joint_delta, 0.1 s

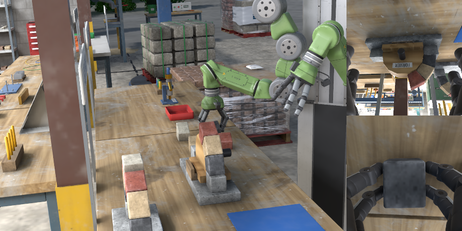R joints 81 -30 28 110 126 140 87, 118 -442 31, 0 1 -100, 74 -67 0, 49, tips 18 -32 146, 18 33 147, -18 33 147, -18 -33 147. L joints -23 -30 59 108 70 -140 -58, 401 -12 249, 31 -43 -85, 81 59 0, 126, tips 19 74 147, 18 -74 147, -18 -75 147, -18 74 147. Torso joints 810. Base. Camera 1828 535 652, -79 -55 -27, -55 83 -6

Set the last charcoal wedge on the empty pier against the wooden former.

R500500500500500500500480t500531488i500456480m500457481r500543481 Lt500501500i500500500m500500500r500500500 B500500500
